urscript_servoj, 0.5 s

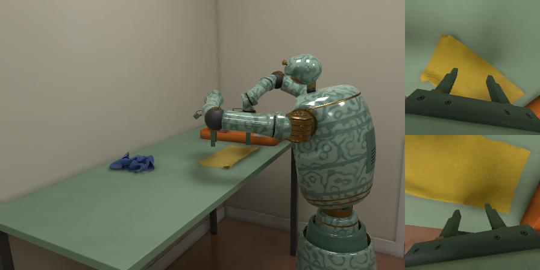R joints 128 18 -105 111 132 -92 93, 444 -35 76, 7 -3 -100, 41 -91 5, 56. L joints 110 22 -86 86 131 -116 -53, 571 86 87, 5 -1 -100, 41 -91 3, 66. Torso joints 204. Base. Camera -299 1547 548, 52 -82 -24, -85 -53 -5
servoj([2.2401, 0.3076, -1.8338, 1.9437, 2.3071, -1.6023, 1.6150]) # right
rq_move(126) # right
servoj([1.9185, 0.3869, -1.5006, 1.4985, 2.2822, -2.0225, -0.9276]) # left
rq_move(102) # left
set_torso([0.204])
set_base([0.000, 0.000, 0.0000])

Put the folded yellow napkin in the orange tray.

servoj([2.2376, 0.1621, -1.8699, 1.7842, 2.3661, -1.5345, 1.8836]) # right
rq_move(112) # right
servoj([1.8720, 0.1789, -1.4388, 1.2472, 2.2971, -2.1201, -1.2651]) # left
rq_move(83) # left
set_torso([0.201])
set_base([0.000, 0.000, -0.0002])
